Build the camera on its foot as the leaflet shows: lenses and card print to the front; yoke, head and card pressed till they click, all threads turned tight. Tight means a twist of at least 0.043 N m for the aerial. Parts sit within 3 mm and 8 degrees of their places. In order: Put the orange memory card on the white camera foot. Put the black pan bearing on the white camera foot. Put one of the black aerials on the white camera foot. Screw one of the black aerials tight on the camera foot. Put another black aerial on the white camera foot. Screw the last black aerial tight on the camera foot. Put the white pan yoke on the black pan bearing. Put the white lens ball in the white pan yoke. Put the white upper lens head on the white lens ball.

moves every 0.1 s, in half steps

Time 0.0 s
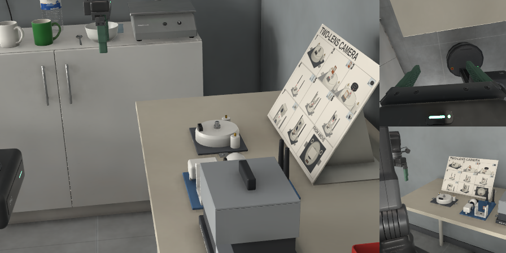C523 R441614660500600500508500400110e382513601

R499498497
R503500493
R512500483501500498500
R527500464501500494500
R540498443501500492493
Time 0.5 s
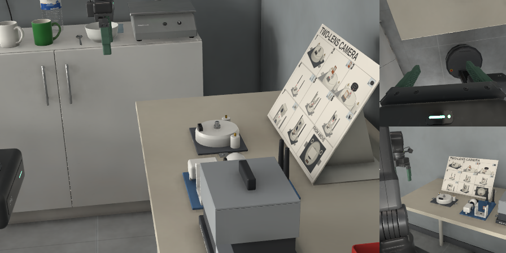C523 R445614655503600500508500400110e382513600

R554498426503498488500
R567498412502498486482
R572498405500498485500
R573498403500498485488
R574500401501498483500
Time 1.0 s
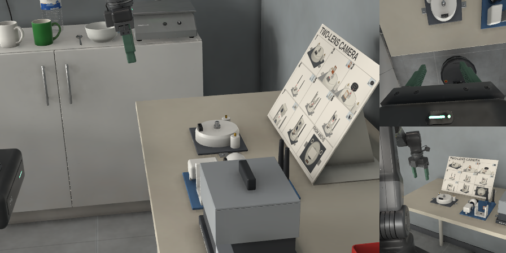C523 R461614633513599502509501400080e383512592

R574504401501500483487
R573506403501500483500
R575510404501498483488
R575510404500498485500
R573512403500500485492
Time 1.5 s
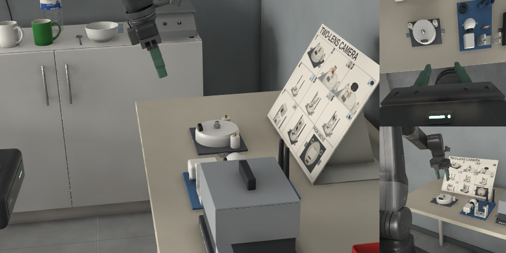C523 R481616608527596504511501401055e388512587

R573512403501500483500
R573512403501500483496
R574510406501498483500
R574510406500498485500
R573512403500500485500
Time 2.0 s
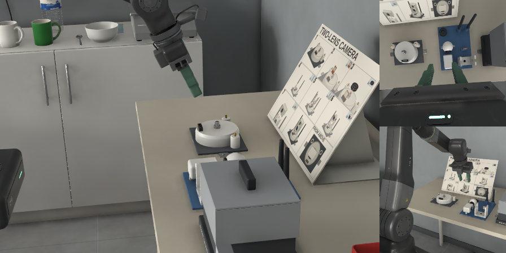C523 R503620579542591506512501401043e400515582

R573512403501500483500
R567510412500500485500
R558508423499500487500
R543506442500500489500
R528502462501500492500
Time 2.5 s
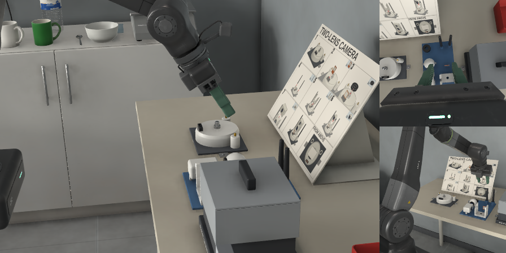C523 R518622559551585507513501401043e413520575

R512500481
hold
hold
R499498502
hold
R497500501
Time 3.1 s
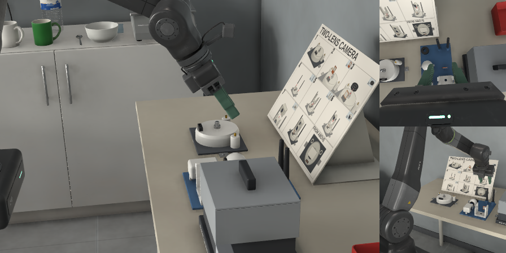C523 R520622558553585507513501401043e414521574

R497508501e500508500
R497520501e500522500
R498536499e500536500
R498546499e503544499
R497552501e504546500
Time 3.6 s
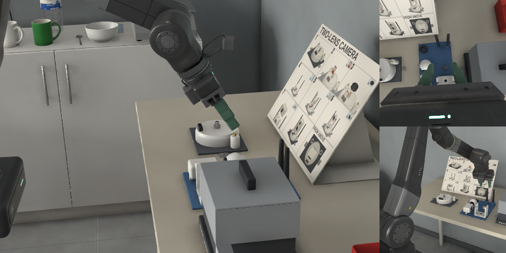C523 R520630558552585507513501401043e415528574

R497546501e502544501
R497542501e500542500
R498538499e500540500
R498536499e500540500
R498536499e500540500
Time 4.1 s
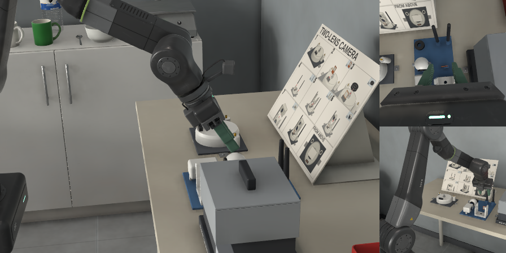C523 R519642558552585507513501401043e415539574

R497536501e500540500
R499536502e500540500
R499534502e497540501
R498528499e493538501
R497514501e494524499
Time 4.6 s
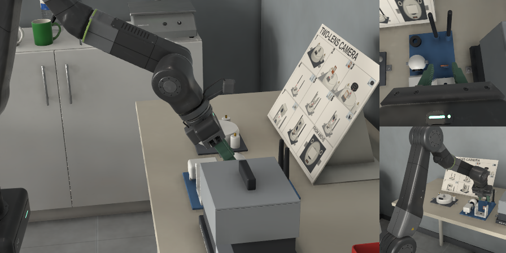C523 R520651558552585507513501401043e414550574

R497502501
hold
hold
hold
R503508499
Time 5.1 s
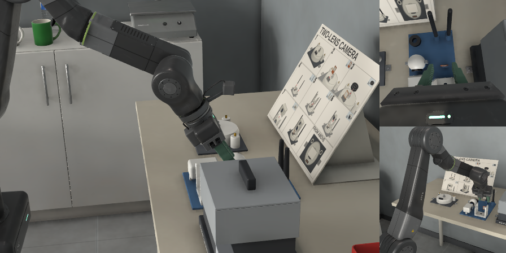C523 R520652558552585507513501401043e414551574

R507518499
R513534499498498499500
R515546500
R513550499
R507544499
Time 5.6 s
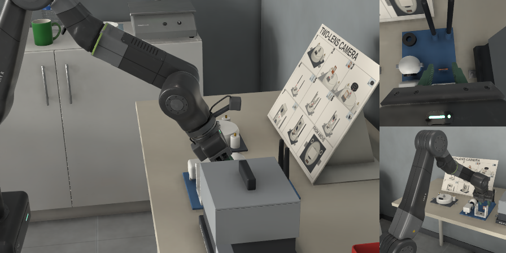C523 R523661557552585507514500401043e422555573

R502528501
R499514502
R497504501
R498502499
hold
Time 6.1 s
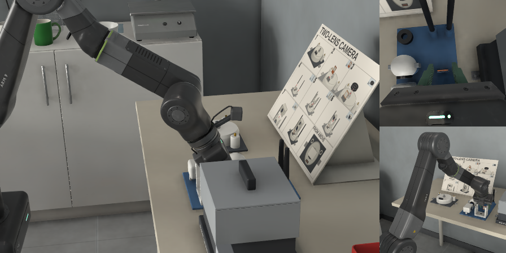C523 R524667557553585507514500401043e425557573

R500498500500500500460
R497498501500500500460
R497498501500500500460
R497498501500500500460
R500498500500500500477
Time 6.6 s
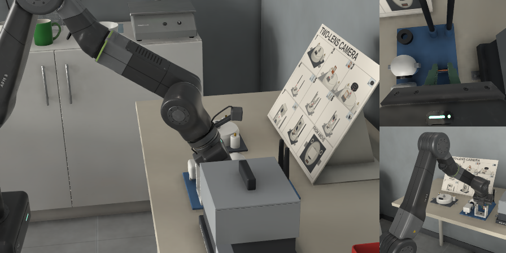C523 R524667557552585507514500401023e424557573

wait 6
R497498501
hold
hold
R497492501
R497482501
R497468503
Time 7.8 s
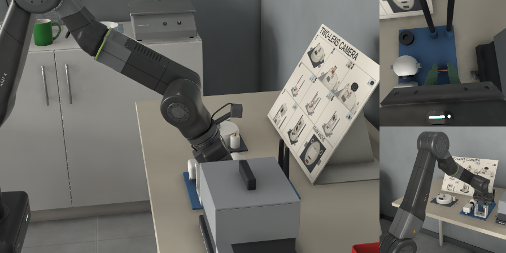C523 R524665557553585507513500401023e423556573

R496458509
R492448527
R486440546
R480444570
R477454588
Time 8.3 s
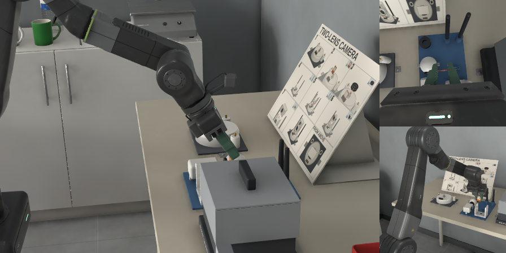C523 R520651570552585507513500401023e414551578

R475470602
R472482608
R471492612
R470496613
R470500613
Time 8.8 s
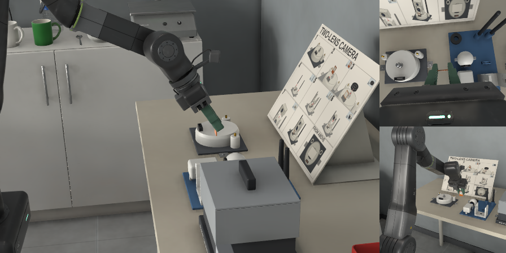C523 R513647599552585506513499401023e406548588

R471502612
R470510609
R471520605
R474526594
R480528576
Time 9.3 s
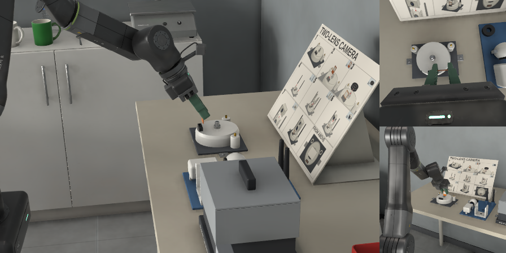C523 R506652627553585506513499401023e404549598

R486522551
R489514530
R494504513
hold
hold
hold
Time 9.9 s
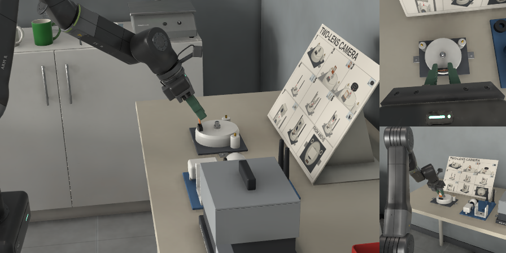C523 R505655633552585507514500401023e406550602

hold
hold
R497498497
hold
R499498497
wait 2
R501504498
R503508499500502500500
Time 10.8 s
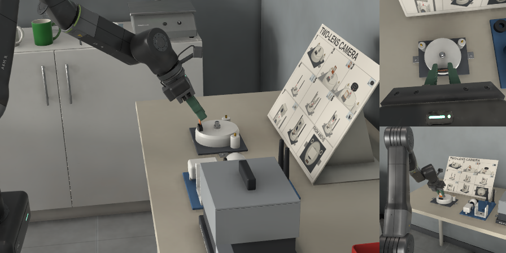C523 R505655633552585507513500401023e406550602

R503508499
R500506500
R498506499
R498506499
hold
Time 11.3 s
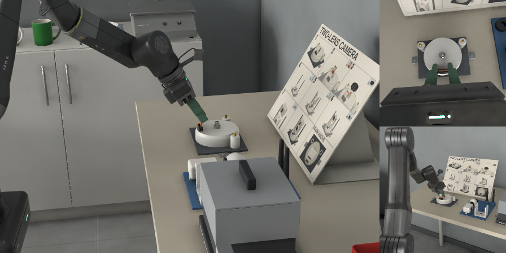C523 R505657633553585506513500401023e407551603

R496504498
R495504498
R493504497
R496504498
R499504497
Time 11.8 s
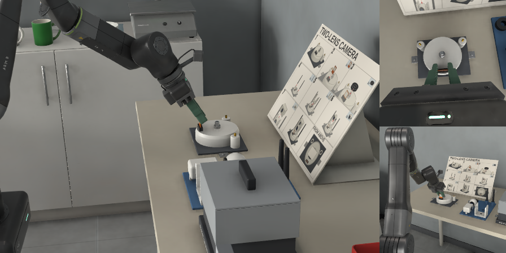C523 R505658633553585506513500401023e407551603

hold
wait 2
R498504499
R498508499
R500514500
R501518498
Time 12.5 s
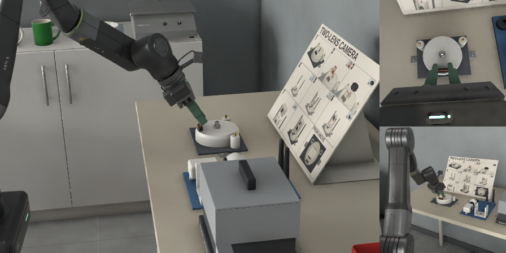C523 R505659633553585506513500401023e408552604

R501516498
hold
R503510499
hold
hold
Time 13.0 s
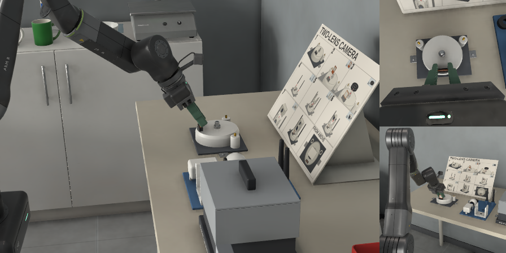C523 R505660633553585506513500401023e409552604

R501508498
R500504500
R498500499
R498498499
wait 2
R498496499500500500515
hold
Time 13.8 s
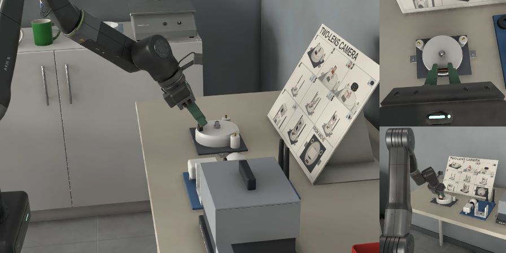C523 R505660633552585506513499401023e408552604

hold
hold
hold
hold
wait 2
R499492497
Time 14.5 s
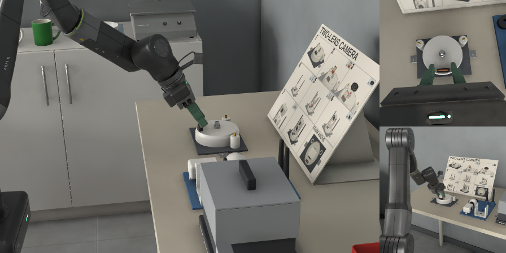C523 R505659633552585506513499401038e408552604

R499484497
R501464494501500498500
R505446489501500498503
R514432478501500498500
R523428467502500496509
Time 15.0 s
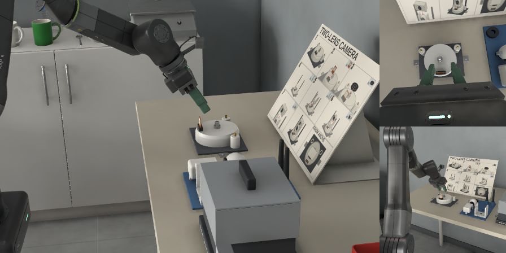C523 R507649630553584507513500401038e404549600

R535442450500500496500
R547460438500500496516
R557488425500500496500
R562510418501500494506
R564528414
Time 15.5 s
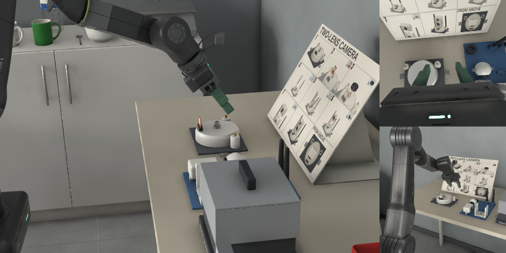C523 R522642611557582507513500401060e408549594

R564534414502502496500
R561538415501502494500
R560540419501500494500
R551536428500500496500
R542528440500500496503
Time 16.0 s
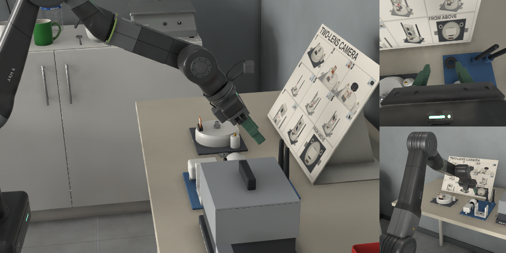C523 R538653590560580508513500401060e423556588

R529518458
R518510475
R507504490
R500500496
hold
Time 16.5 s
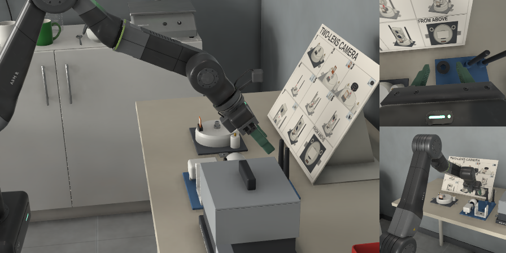C523 R541655585561579508513500401063e427559586

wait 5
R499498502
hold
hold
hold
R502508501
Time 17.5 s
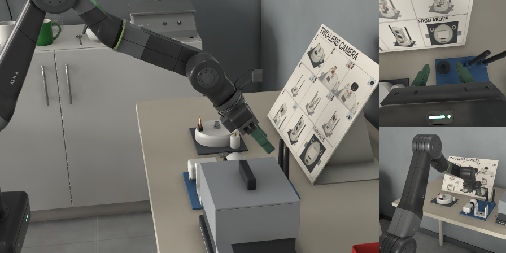C523 R542655585561579508513500401063e428559586

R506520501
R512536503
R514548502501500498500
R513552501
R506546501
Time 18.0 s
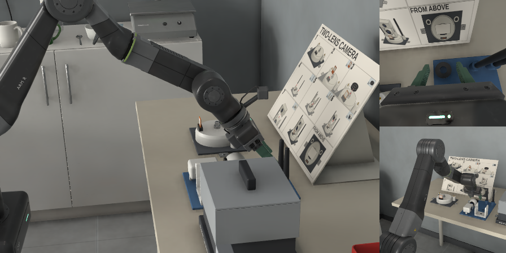C523 R545667586561579508513500401063e434564587

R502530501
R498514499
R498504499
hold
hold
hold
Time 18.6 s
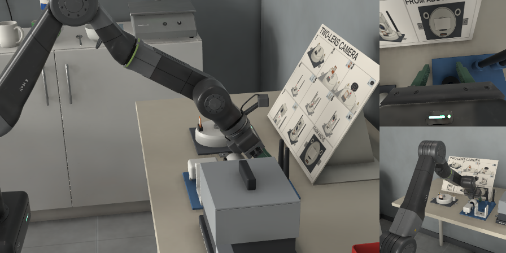C523 R545670586561579508513500401063e437566587

R498492499
R499486502499500502500
R507482505499500506500
R516482509499500513500
R526490516498500519500
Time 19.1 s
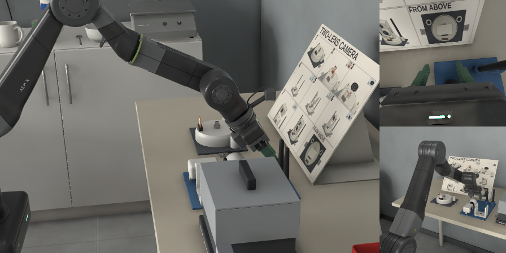C523 R547667587557581508513500401063e437567587

R532500521496500524500
R528512517497500523500
R519516512498500514500
R508512506499500506500
R501508503
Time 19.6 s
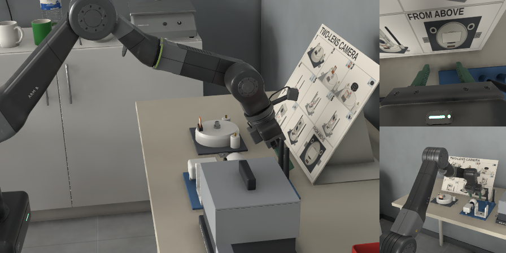C523 R554670591544590506513500401063e445575590

R498504499
hold
hold
hold
R498490499
R498480499
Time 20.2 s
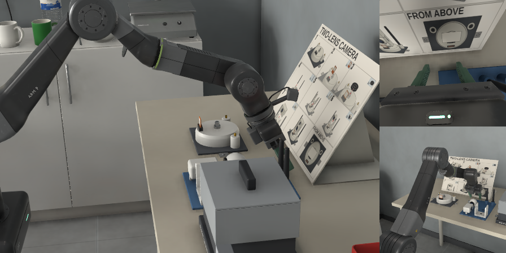C523 R554669591544590506513500401063e445575590

R498466499
R498454499
R498446499
R498448499
R498462499
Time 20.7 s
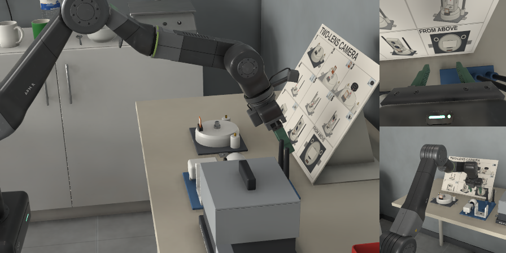C523 R554657591544590506513500401063e442571589

R498476499
R497488501
hold
hold
hold
R488502493
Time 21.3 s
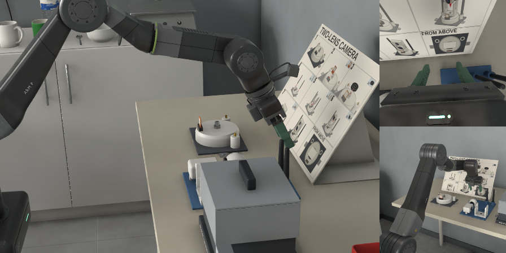C523 R553655591544590506513500401063e441570589

R474506484
R453510473
R437516464
R435526463
R446538468
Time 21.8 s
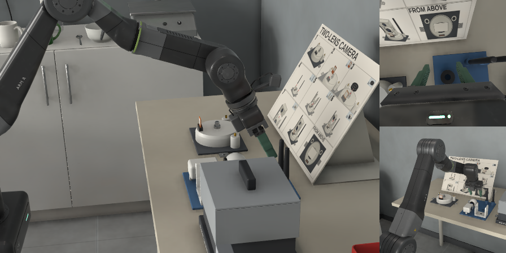C523 R541660584544590506513500401063e433564586

R467546481
R484548491
R493536497
R496520498
R497506501
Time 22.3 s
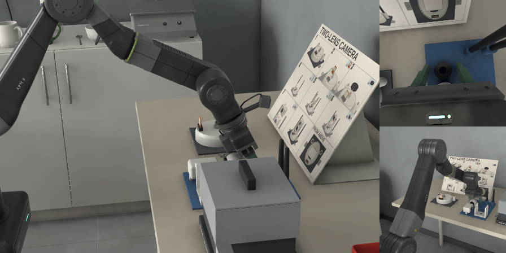C523 R537670581544590506513500401063e435565585

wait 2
R498498499
R498498499500500500460
R498498499500500500460
R498498499500500500460
hold
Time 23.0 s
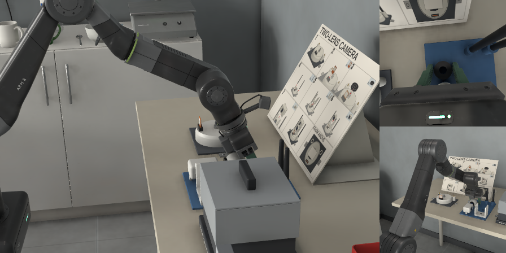C523 R537670581544590506513500401043e435565585

R500498500500500500460
R500498500500500500490
R498498499500500500490
R498498499500500500490
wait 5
R500492500
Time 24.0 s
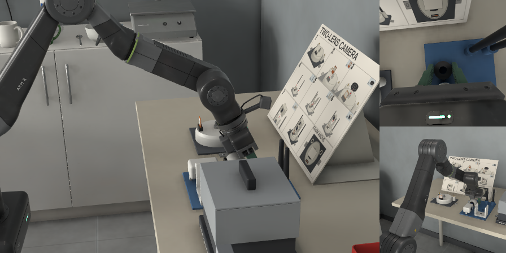C523 R537670581543590506513500401043e435565585

R502482501
R504464502
R506446501
R506422501
R506404501
